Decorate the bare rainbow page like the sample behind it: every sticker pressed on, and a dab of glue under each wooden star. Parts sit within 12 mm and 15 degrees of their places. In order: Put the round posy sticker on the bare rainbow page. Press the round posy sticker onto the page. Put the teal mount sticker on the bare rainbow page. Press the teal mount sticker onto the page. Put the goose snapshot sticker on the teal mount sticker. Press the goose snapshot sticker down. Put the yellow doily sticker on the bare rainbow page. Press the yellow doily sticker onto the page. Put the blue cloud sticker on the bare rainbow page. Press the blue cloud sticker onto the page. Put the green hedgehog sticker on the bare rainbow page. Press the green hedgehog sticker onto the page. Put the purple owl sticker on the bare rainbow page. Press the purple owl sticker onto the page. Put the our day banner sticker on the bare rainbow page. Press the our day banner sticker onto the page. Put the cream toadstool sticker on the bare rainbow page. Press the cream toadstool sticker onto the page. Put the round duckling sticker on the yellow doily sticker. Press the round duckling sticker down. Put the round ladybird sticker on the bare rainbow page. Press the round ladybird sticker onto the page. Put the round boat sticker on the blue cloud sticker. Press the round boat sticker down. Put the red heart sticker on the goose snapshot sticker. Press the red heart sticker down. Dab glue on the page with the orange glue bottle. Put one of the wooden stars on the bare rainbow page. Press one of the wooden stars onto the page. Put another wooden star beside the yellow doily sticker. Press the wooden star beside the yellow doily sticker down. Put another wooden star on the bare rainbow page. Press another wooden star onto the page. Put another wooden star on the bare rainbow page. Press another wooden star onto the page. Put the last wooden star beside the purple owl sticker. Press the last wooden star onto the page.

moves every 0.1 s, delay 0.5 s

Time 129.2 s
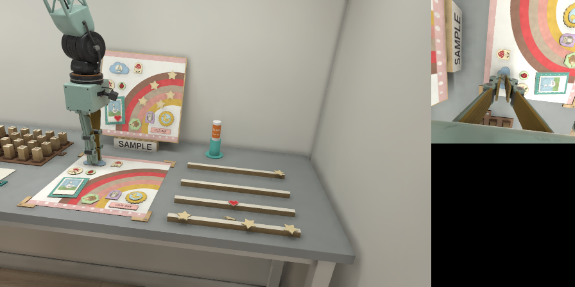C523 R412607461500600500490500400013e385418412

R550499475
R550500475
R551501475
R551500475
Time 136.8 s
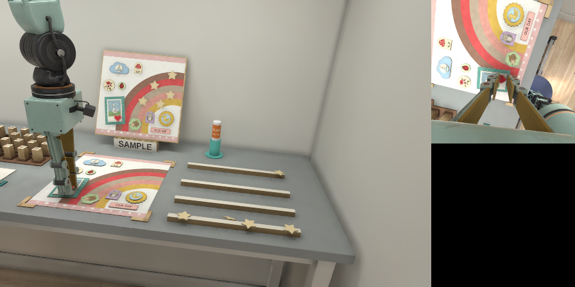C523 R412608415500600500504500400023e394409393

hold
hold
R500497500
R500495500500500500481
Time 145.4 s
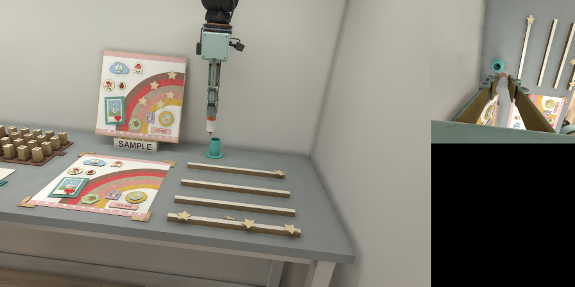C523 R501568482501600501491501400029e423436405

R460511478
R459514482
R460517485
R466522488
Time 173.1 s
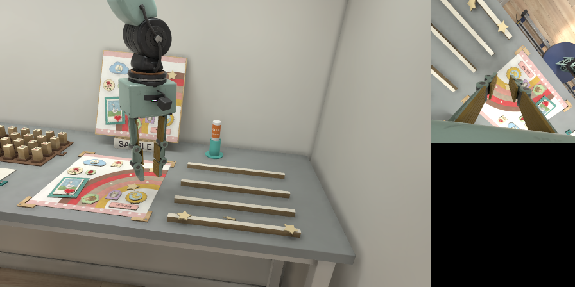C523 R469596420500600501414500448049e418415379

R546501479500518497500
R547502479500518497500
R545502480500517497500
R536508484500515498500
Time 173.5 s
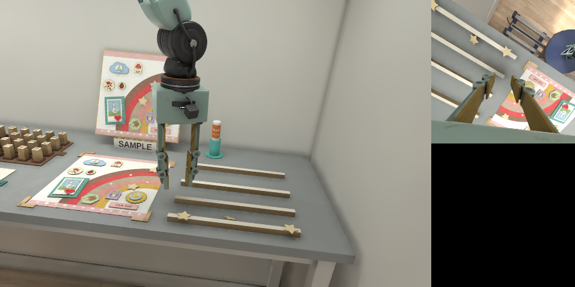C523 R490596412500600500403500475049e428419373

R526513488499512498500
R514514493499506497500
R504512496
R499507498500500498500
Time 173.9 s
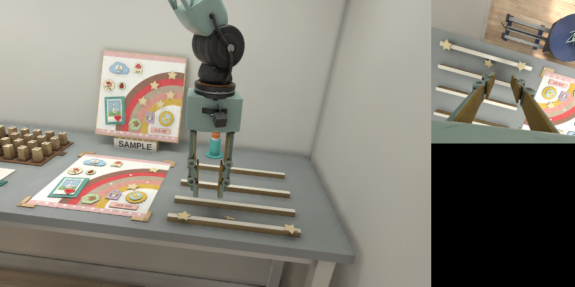C523 R510597403502600500400502502049e439426367

hold
hold
hold
R501507501
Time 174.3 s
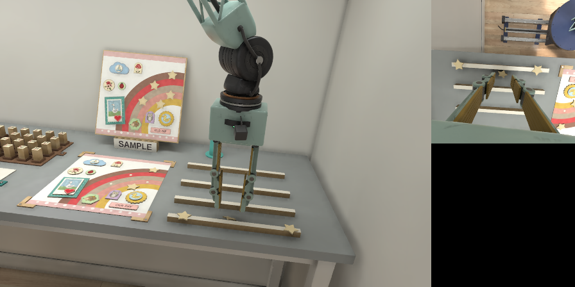C523 R520602399502600500401502517049e444431366

R501512502500499500500
R501513502500498501500
R500508501
R501506500
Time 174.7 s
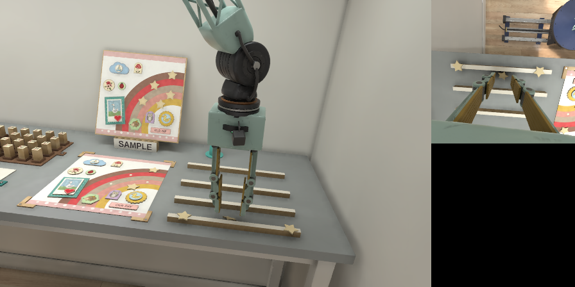C523 R520603399504600500401504517049e444431366

R500504500
R500502499
R500501498
R500500498
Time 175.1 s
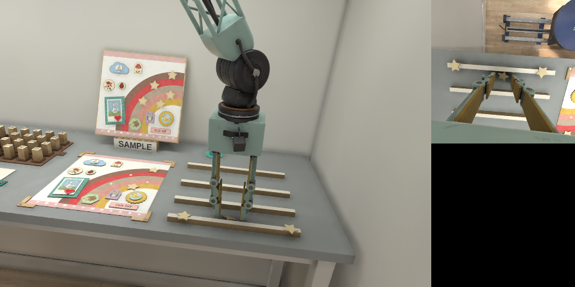C523 R520607399503600500401503515049e447434368

hold
hold
R500501500500500500480
hold
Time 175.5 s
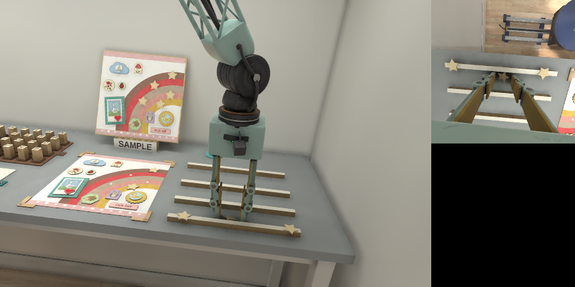C523 R520609399503600500401503515049e447434368

hold
hold
hold
hold
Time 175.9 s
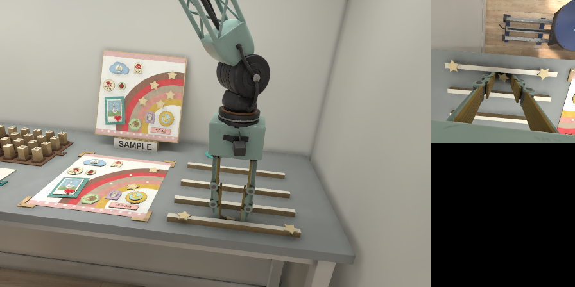C523 R520609399503600500401503515049e447434367

hold
R500500500500500500494
hold
hold
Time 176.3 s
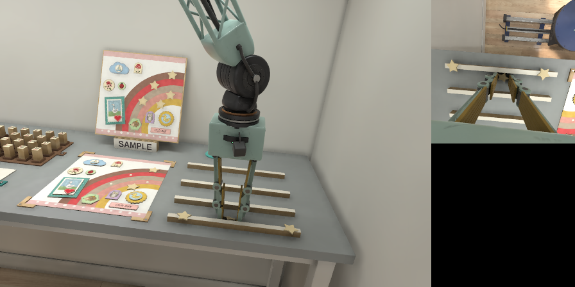C523 R520609399503600500401503515034e447434367

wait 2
R500489500
R498478501500499500500
R491473505500496500500
R483478512499493500500
R471485520499489501500
R463492526499487501500
R458498529499487502500
R457499529500487502500
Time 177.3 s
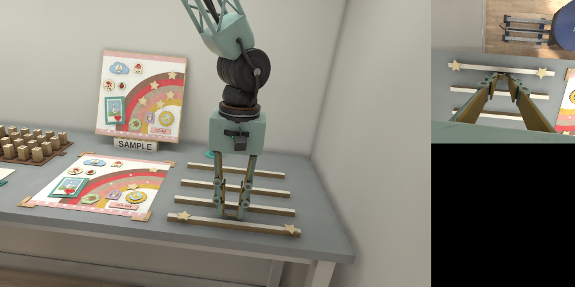C523 R519602399503600500401503514034e443429366

R458500528500487502500
R458500529501487502500
R457500529501487503500
R457500529500487503500
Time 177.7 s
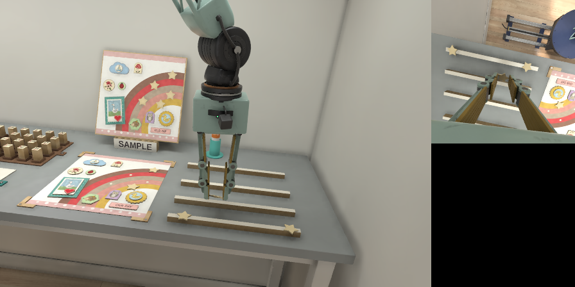C523 R505597408504600499400504497034e433423372

R458500529500487502500
R458500529500487502500
R458500528501487502500
R458501529501486502500
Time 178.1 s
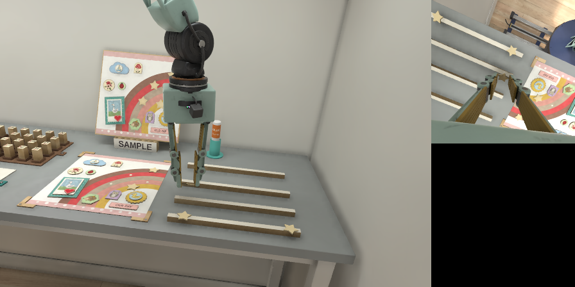C523 R486597420504600499403503477034e423419380

R458501529501486503500
R459504528501487503500
R466511523501489502500
R475517517501490502500
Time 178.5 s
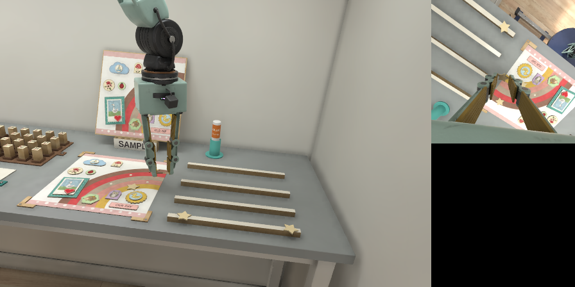C523 R467597432503600499409502458034e412416388

R488520509501492502500
R497518503501495502500
R501511500501498501500
hold
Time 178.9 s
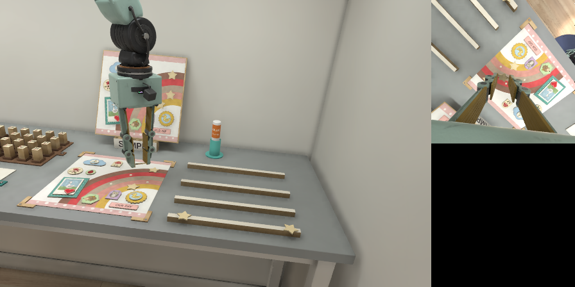C523 R449598444502600499420501440034e403416396

hold
hold
R500505500
R501509499
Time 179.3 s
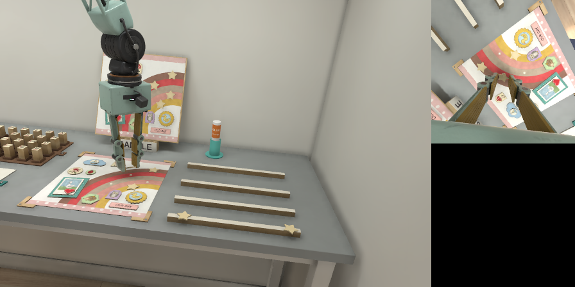C523 R444606447500600500427500432034e405420401

R501509499
R501505499
R501502499
R501502499500500500510
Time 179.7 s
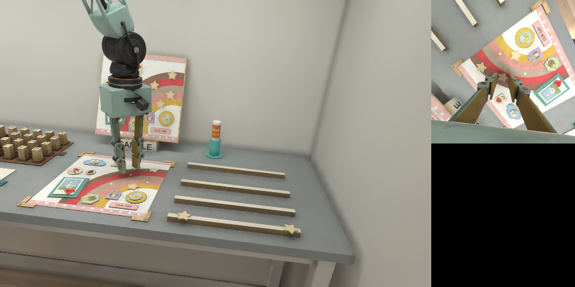C523 R444606447500600500427500432034e405420401

R501501499500500500508
hold
R500500500
hold
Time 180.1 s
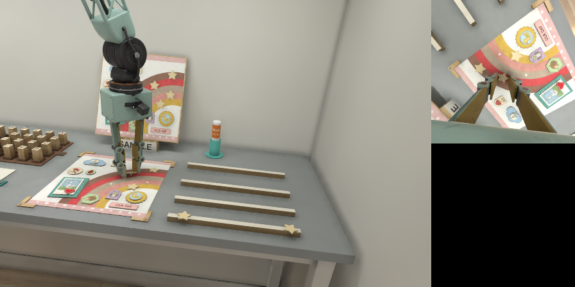C523 R444609446500600500427500432034e407422402

hold
hold
hold
R500497500
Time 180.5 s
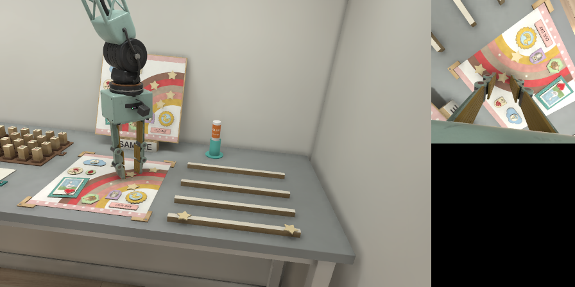C523 R444610446500600500427500432042e407422402

R500494500500500500490
R500495500500500500471
hold
hold
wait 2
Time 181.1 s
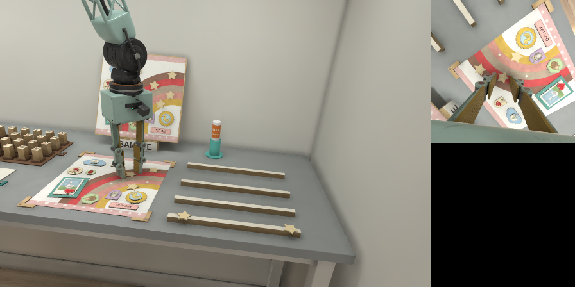C523 R444609446500600500427500432042e407421402

R500501500
R500506500
R500511500
R500509500
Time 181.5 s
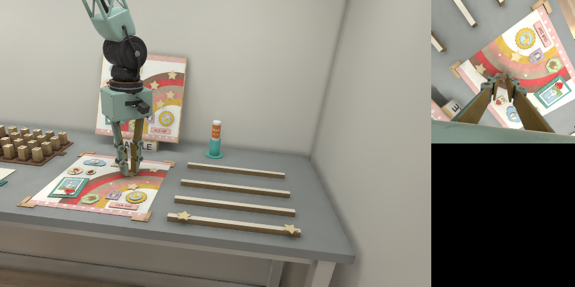C523 R444608446500600500427500432013e406421402

hold
hold
R500497500
R501487499
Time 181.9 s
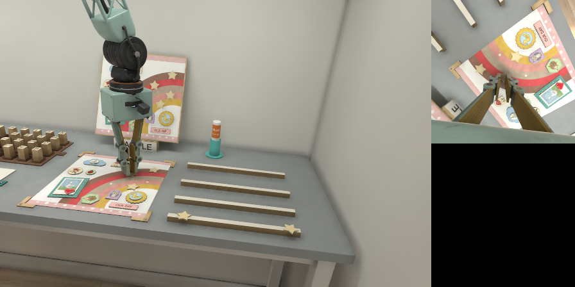C523 R444609446500600500427500432013e407422402

R505476496500497500500
R513471493500494500535
R527477485500492500500
R539485478500491501500
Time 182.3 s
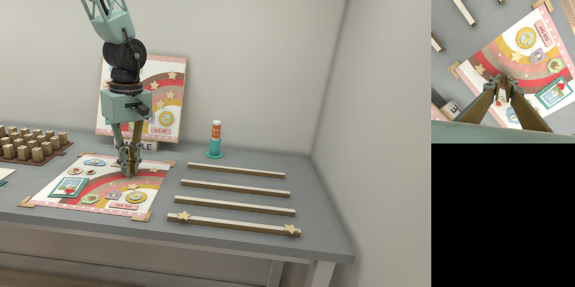C523 R444609446500600500427500432013e407422402

R545494474500491501500
R546499474499491500500
R545501474499490499500
R546501474499490499500
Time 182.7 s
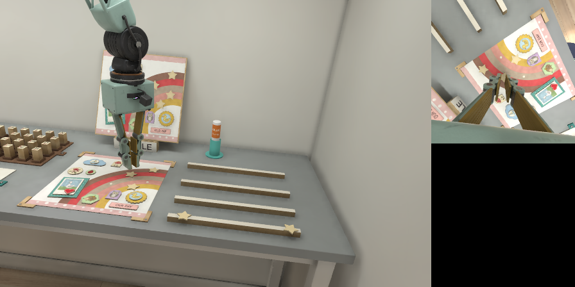C523 R449599444501600500431501428013e406416394

R546500473499491498500
R546500474500491498500
R545501474500490499500
R546501474499490498500
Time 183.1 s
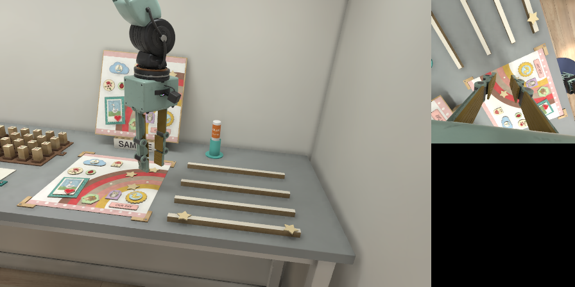C523 R468597434499600500442500419048e417418386

R546501474499491498500
R546500474499491498500
R546500474499490498500
R546501474500490498500
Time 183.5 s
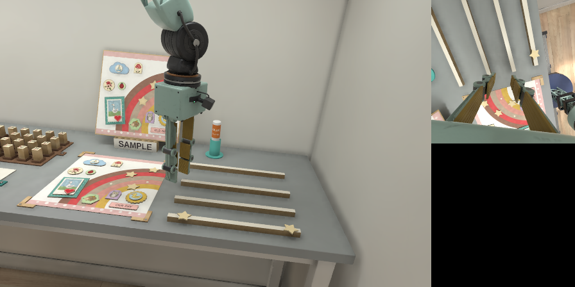C523 R489597423499600501455500411048e429422379

R546501474500491498500
R546501474499491498500
R545501475499491498500
R546501474500491498500
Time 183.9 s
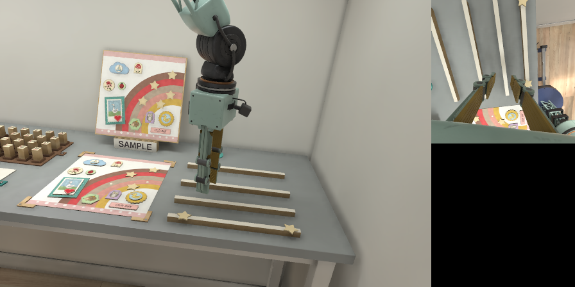C523 R509597412499600500469500405048e439428372

R546501474500490498500
R544502475499490498500
R536506480499492498500
R527510485500494498500
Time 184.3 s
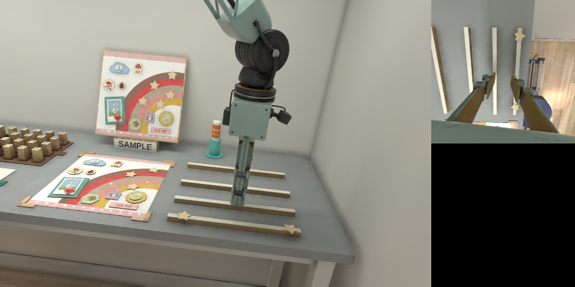C523 R530597401499600500483500401048e450436365

R516512492
R507512498
R502507502
hold
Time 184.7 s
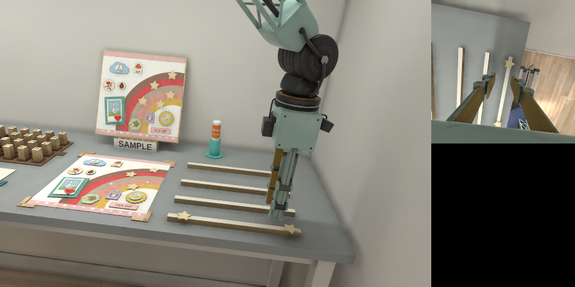C523 R550597391498600500498500400048e460446359

hold
hold
R500509501
R500516501
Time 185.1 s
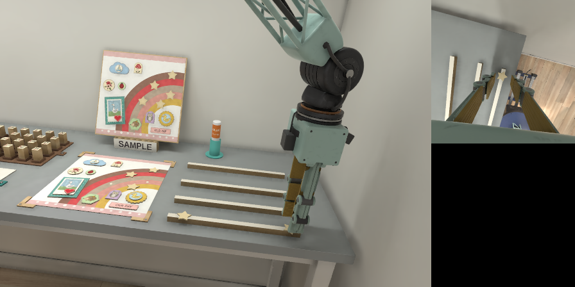C523 R556602388499600501502501400048e464451358

R501515501
R500506500
hold
hold
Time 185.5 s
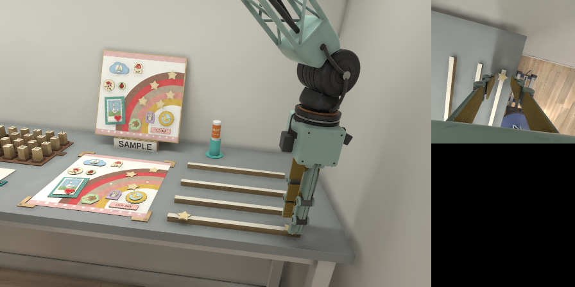C523 R556602388500600500502500400048e464451358

hold
R500500500500500500481
hold
hold
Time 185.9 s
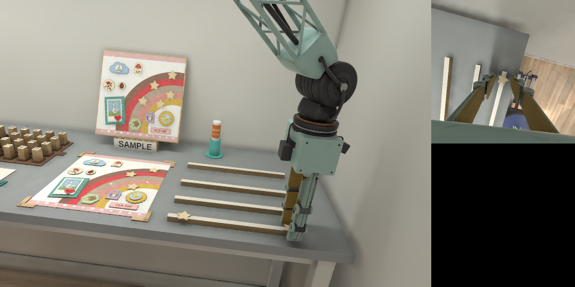C523 R556607388500600500502500400048e465453359

hold
hold
hold
R500500500500500500495
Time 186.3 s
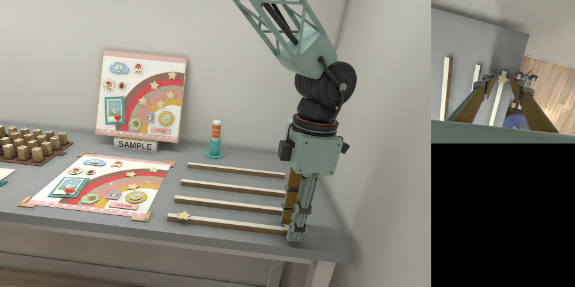C523 R556607388500600500502500400040e465453359

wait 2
R500491500
R498483501
R489479506500498500500
R478484513500496500500
R466489520499494501500
R457494523499493501500
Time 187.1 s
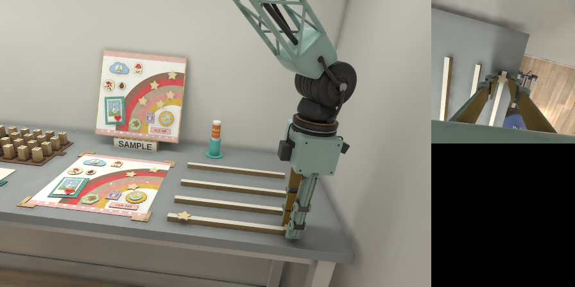C523 R556606388500600500502500400033e465452359

R453498526500493501500
R452499526500493501500
R453500526500493502500
R454500526500493503500
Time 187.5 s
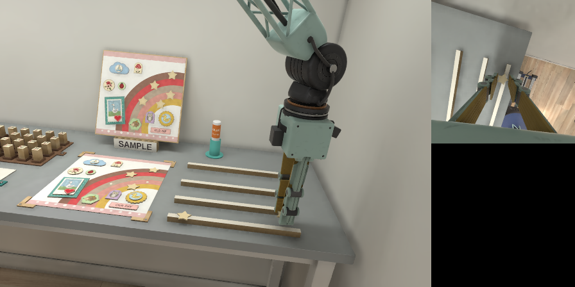C523 R547599393501600500507500400033e457443361

R454500526500493502500
R453500526500493502500
R453500526500493502500
R453500526501493502500
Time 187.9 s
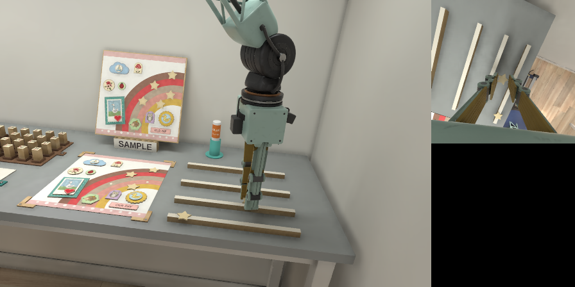C523 R526598404502600500518500402033e446433368

R453500525501493502500
R454500525500493502500
R453500526500493502500
R453501526500493502500
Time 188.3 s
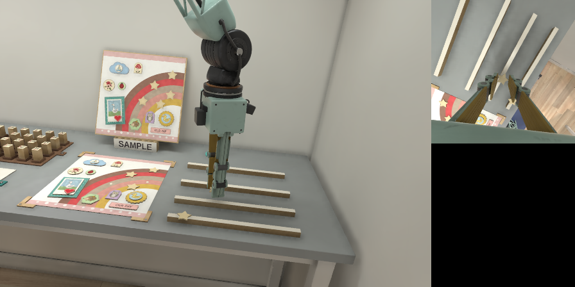C523 R505598414502600500528499404033e435426375

R453501526501493502500
R456505525501493502500
R464514521500494502500
R474521515500495502500
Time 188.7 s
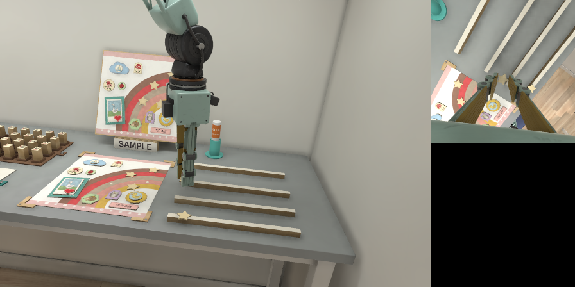C523 R484599425502600500538499408033e424421382

R486522509501496502500
R495518503502497501500
R499512500
R500507500501500500510
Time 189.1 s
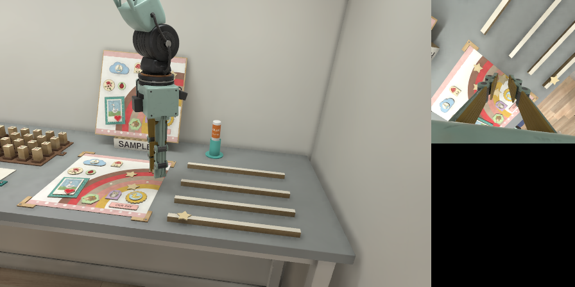C523 R464601435502600499548499412033e415419391

R501503500500500500508
hold
hold
hold
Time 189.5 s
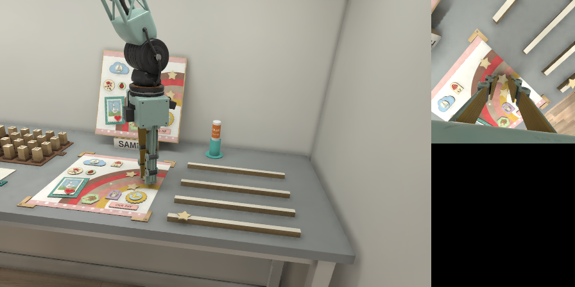C523 R460609437500600500552500414033e416423395

hold
hold
hold
R499497500
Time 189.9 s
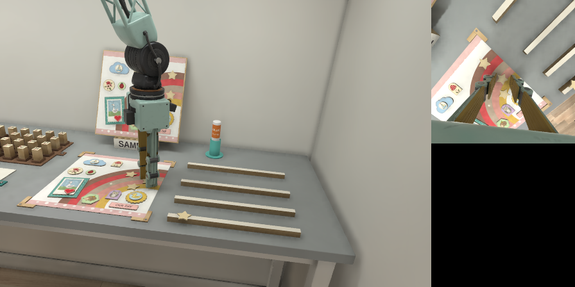C523 R461610437500600500552500414042e417423395

R499494500500500500490
R500495500500500500472
hold
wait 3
R500501500
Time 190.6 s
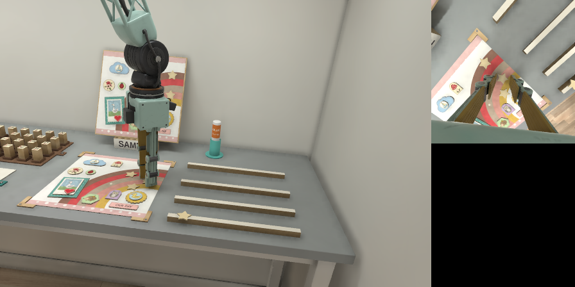C523 R460608437500600500552500415041e416422395

R500506500
R500511500
R500509500
hold
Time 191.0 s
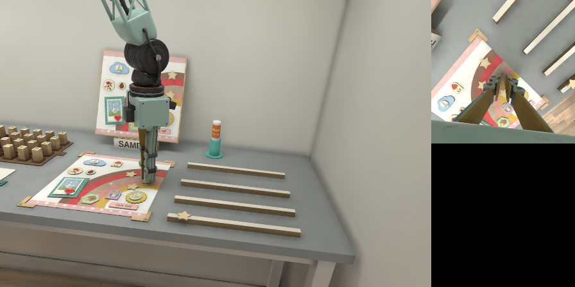C523 R460608437500600500552500414013e416422395

hold
R500498500
R500487499500501500500
R503476495500505500500
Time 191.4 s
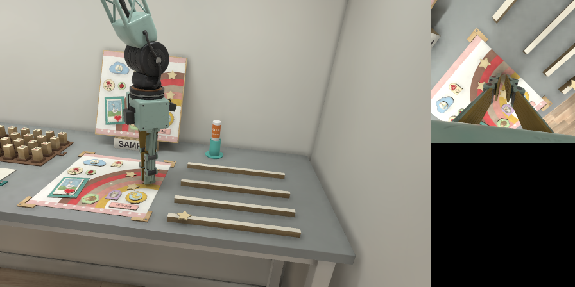C523 R460609437500600500552500415013e417423395

R508471489500509500535
R516477477500512500500
R522485466500515500500
R526493460499516501500
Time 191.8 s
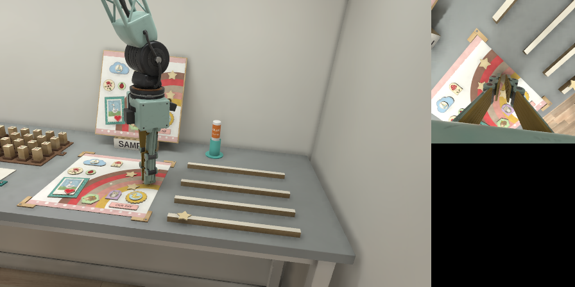C523 R461607437500600500551500414013e416422394

R527498459499515501500
R528500459499515500500
R528500459499516499500
R527501460499515499500
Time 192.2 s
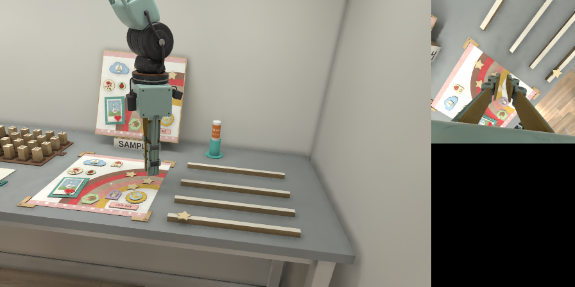C523 R467597427501600501535501406033e415415384

R526502460499515499500
R522506467498513499500
R517509476498510499500
R510512488
